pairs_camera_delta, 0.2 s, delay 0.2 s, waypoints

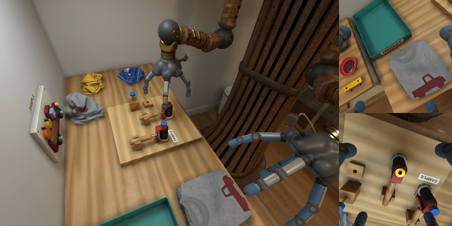R -13 -99 839, -4 72 69, -7 69 -72, 182, tips 0 -100 179, 101 0 179, 0 101 179, -101 0 179. L 232 171 446, -70 61 38, -44 -78 44, 195, tips 0 110 179, 110 0 179, 0 -110 179, -110 0 179. Base. Camera 699, 3 -72 -69

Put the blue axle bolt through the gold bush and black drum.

R: position x=-53 y=-12 z=+11 rotation rx=+0.9 ry=-21.9 rz=-20.8 grip=-23 thumb thumb_x=+0 thumb_y=+9 thumb_z=+0 index index_x=-19 index_y=+0 index_z=+0 middle middle_x=+0 middle_y=-16 middle_z=-1 ring ring_x=+18 ring_y=+0 ring_z=+0 | L: position x=+0 y=+0 z=+0 | base forward=+0 left=+0 turn_left=+0.1
